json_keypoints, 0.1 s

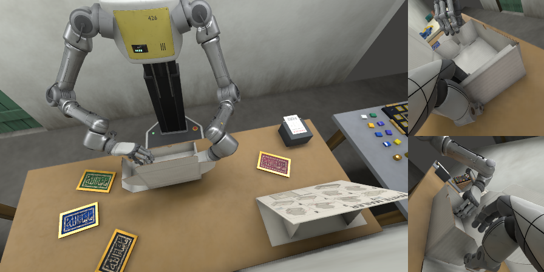R 556 -80 72, 36 48 -80, 16 82 56, 51, tips 13 17 134, 25 85 135, 7 84 135, -11 85 131. L 594 162 18, 0 0 -100, -2 100 0, 3, tips 18 -44 131, 24 -63 133, 7 -63 133, -12 -62 130. Base. Camera 983 130 877, -55 8 -83, 14 99 0
{"right": {"points": [513.3, -137.3, 168.1, 550.7, -108.8, 52.2, 561.9, -51.0, 91.7], "thumb": [13.2, 17.4, 133.8], "index": [24.6, 84.6, 135.1], "middle": [6.6, 84.3, 135.2], "ring": [-10.9, 85.4, 131.3]}, "left": {"points": [593.1, 162.4, 138.3, 593.4, 173.5, 18.2, 593.9, 150.4, 18.3], "thumb": [17.7, -43.8, 131.2], "index": [24.2, -63.3, 133.5], "middle": [6.9, -62.9, 133.3], "ring": [-11.7, -62.5, 130.0]}, "base": [0.0, 0.0, 0.000]}

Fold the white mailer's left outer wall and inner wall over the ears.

{"right": {"points": [516.4, -138.2, 185.8, 553.5, -109.8, 69.7, 564.8, -51.7, 109.4], "thumb": [13.0, 17.6, 133.8]}, "left": {"points": [594.5, 162.3, 135.2, 594.2, 172.5, 15.2, 594.6, 152.5, 15.2], "thumb": [17.7, -46.3, 130.2], "index": [24.3, -62.3, 133.0], "middle": [6.8, -62.4, 133.3]}, "base": [0.1, 0.0, 0.000]}
